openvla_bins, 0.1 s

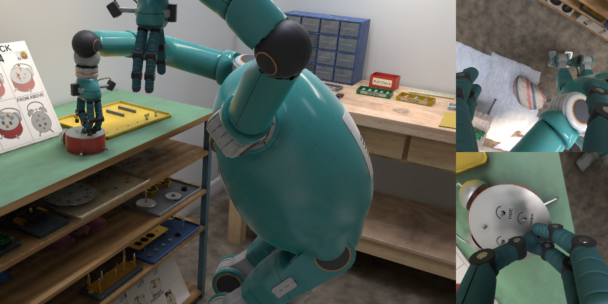R -386 -63 1477, -7 93 36, 70 30 -65, 0, tips 0 -2 140, 12 8 144, -12 -1 142. L -142 -145 1006, -6 93 35, 11 -35 93, 126, tips 0 75 145, 12 -74 147, -12 -74 147. Base. Camera 559, 6 -93 -36

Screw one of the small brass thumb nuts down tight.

128 128 128 128 128 128 0 128 128 128 128 128 128 128 128 128 128 128 128 128 128 128 255 128 128 128 128 128 128 128 128 128 128 128 128
